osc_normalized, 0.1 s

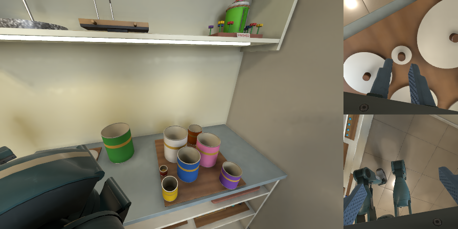R 361 -208 302, 0 0 -100, 0 -100 0, 110. L -120 758 72, -1 0 -100, 95 30 -1, 26. Base. Head 41 27. Camera 98 60 511, 67 58 -45, 66 -76 0

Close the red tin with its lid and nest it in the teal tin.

[0.000, 0.000, 0.000, 0.000, 0.000, 0.000, -1.00, 0.001, 0.001, -0.059, 0.000, 0.000, 0.000, 0.53, 0.000, 0.000, 0.000, 0.000, 0.000]
